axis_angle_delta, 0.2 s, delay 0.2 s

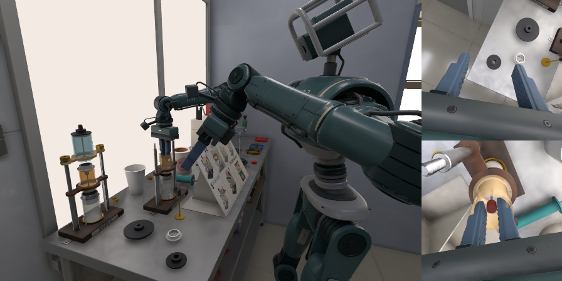R 604 -65 208, 0 1 -100, 87 -49 0, 16. L 432 312 331, 57 -1 -82, -3 -100 0, 57. Base. Camera 340 812 508, 9 -96 -26, -100 -9 0

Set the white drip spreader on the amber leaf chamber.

right position: 0.0 0.0 3.7; rotation: 0.13 0.97 0.20 0.1
left position: 2.7 -4.7 -7.9; rotation: 0.08 0.30 -0.95 9.1; gripper: 6.4
base: 0.0 0.0 0.0
